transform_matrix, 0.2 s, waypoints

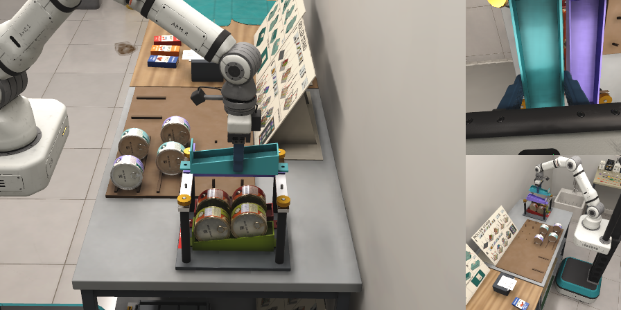R 632 -211 252, -1 0 -100, 1 100 0, 53. Base. Camera 616 -1439 1044, 0 84 -54, 100 0 1
matrix: -1.000 0.011 -0.009 0.632 0.011 1.000 -0.002 -0.211 0.009 -0.002 -1.000 0.252; gripper: 0.053
base: 0.000 0.000 0.000

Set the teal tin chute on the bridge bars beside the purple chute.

matrix: -1.000 0.012 -0.009 0.632 0.012 1.000 -0.002 -0.211 0.009 -0.002 -1.000 0.248; gripper: 0.048
